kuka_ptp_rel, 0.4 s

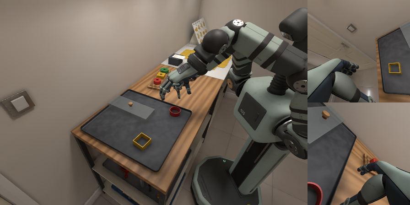R joints 164 -12 -7 134 17 -8 51, 414 -318 953, 1 0 -100, 54 -84 1, 80, tips 13 -7 104, 20 86 105, 6 86 105, -8 34 55. L joints 156 -2 55 61 73 -42 -30, 519 41 1224, 0 0 -100, -100 0 0, 81, tips 13 10 103, 18 -89 104, 3 -89 105, -11 -90 102. Torso joints 651. Base. Camera 662 479 1547, -11 -77 -63, -99 15 0

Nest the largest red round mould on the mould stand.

R: PTP_REL {A1 -5.80, A2 2.26, A3 19.17, A4 -0.96, A5 14.67, A6 -0.70, A7 12.43}
L: PTP_REL {A1 -0.04, A2 -0.03, A3 -0.09, A4 -0.12, A5 -0.02, A6 -0.07, A7 -0.08}
